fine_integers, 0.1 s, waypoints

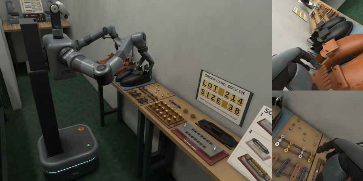R 497 -363 953, -37 -11 -92, 92 -20 -34, 71, tips 17 -13 122, 29 105 123, 6 44 75, -13 41 67. L 578 179 905, 22 2 -97, -24 97 -4, 32, tips 17 -13 124, 26 -79 125, 6 -45 63, -14 -43 57. Base. Camera -140 -1425 1485, 42 77 -48, 88 -47 3
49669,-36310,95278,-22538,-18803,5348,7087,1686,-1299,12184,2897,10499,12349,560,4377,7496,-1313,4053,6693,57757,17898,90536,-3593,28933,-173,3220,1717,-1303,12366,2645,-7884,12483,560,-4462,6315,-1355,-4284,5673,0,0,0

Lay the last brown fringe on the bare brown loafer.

49605,-36305,95337,-22605,-18768,5328,7069,1682,-1267,12195,2905,10594,12350,560,4352,7554,-1296,4024,6703,56405,17498,90524,-3592,28928,-180,1679,1879,-3284,12058,2446,-5795,12083,560,-4464,6306,-1347,-4293,5676,2,2,5
